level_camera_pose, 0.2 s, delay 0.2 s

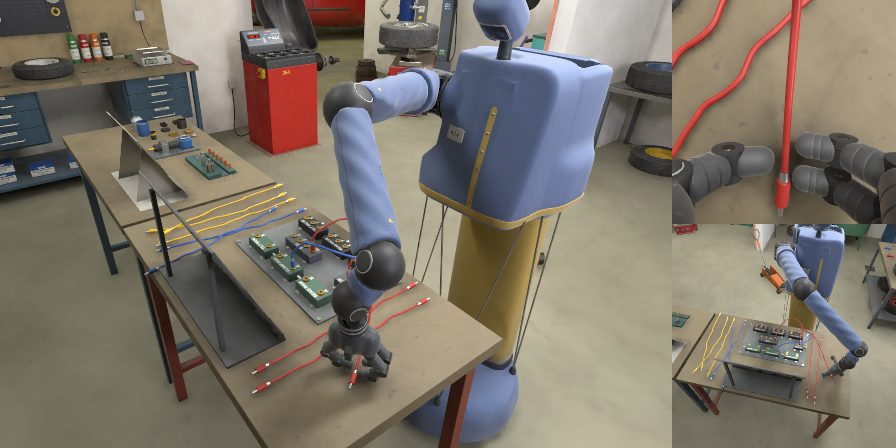R 55 819 736, 8 97 25, 95 0 -31, 15, tips 0 -20 158, 15 19 160, -15 18 160. Base. Camera 830, 1 51 86, 100 -1 0
R514705434508597525595500469015t500500500i500500500m500500500 B500500500

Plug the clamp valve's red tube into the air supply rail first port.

R514705434508597525595500469014t500502500i500498500m500498500
